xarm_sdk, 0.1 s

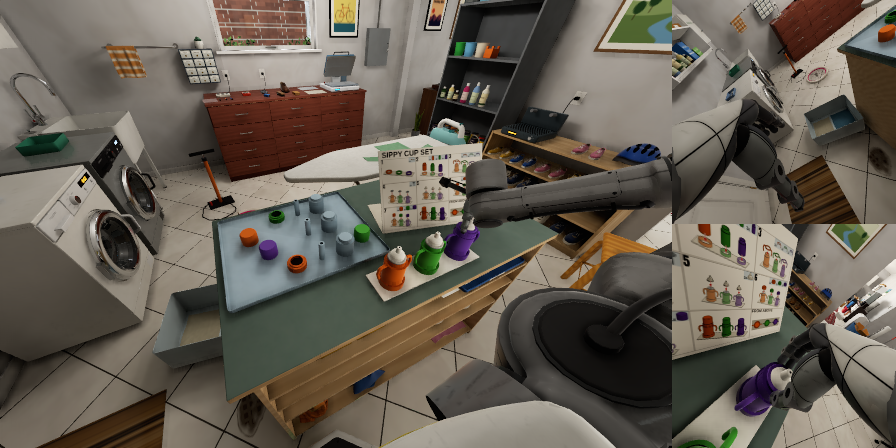R 413 -640 135, 0 -5 -100, 25 -97 4, 45, tips 14 21 135, 26 81 135, 7 83 137, -11 43 71. L 424 526 250, 0 0 -100, -100 0 0, 104, tips 9 10 133, 25 -112 135, 6 -113 135, -11 -113 131. Base. Head -27 40. Camera 127 -35 578, 68 -35 -64, -45 -89 0
right.set_servo_cartesian([412.7, -639.6, 135.5, 177.5, 0.5, 14.4])
right.set_gripper_position(369)
right.move_thumb(13.6, 20.6, 134.9)
right.move_index(25.8, 81.0, 134.8)
right.move_middle(6.8, 82.7, 137.0)
right.move_ring(-10.7, 43.1, 71.4)
left.set_servo_cartesian([424.4, 525.6, 249.8, 179.9, 0.0, -89.9])
left.set_gripper_position(850)
left.move_thumb(8.8, 9.9, 133.1)
left.move_index(24.9, -112.5, 134.8)
left.move_middle(6.5, -112.6, 135.3)
left.move_ring(-11.4, -113.3, 131.3)
base.move(0.0, 0.0, 0.0)
head.move(-27.0, 40.1)

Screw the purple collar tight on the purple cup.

right.set_servo_cartesian([409.4, -638.3, 129.0, 179.9, 0.2, 23.4])
right.set_gripper_position(346)
right.move_thumb(13.6, 23.1, 135.0)
right.move_index(25.7, 79.9, 134.6)
right.move_middle(5.1, 82.7, 140.3)
right.move_ring(-10.8, 43.1, 71.5)
left.set_servo_cartesian([425.2, 524.3, 250.4, 179.9, 0.0, -89.9])
